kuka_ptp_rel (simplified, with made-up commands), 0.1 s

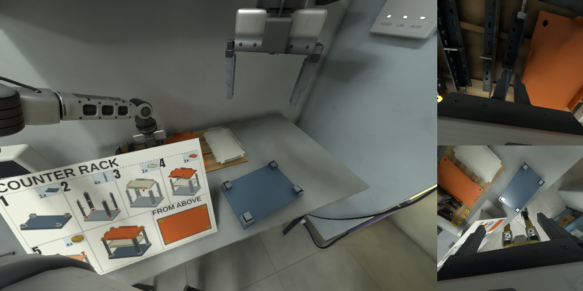R joints 123 12 -93 82 -58 98 -108, 403 2 386, 0 0 -100, 0 -100 0, 110. L joints 94 54 -121 78 99 -63 53, 485 378 50, 0 0 -100, 53 -85 0, 16. Torso joints 473. Base. Camera 120 19 510, 70 17 -69, 23 -97 0

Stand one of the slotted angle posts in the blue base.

L: PTP_REL {A1 -0.42, A2 -0.07, A3 -0.03, A4 -0.10, A5 -0.11, A6 0.41, A7 0.03}
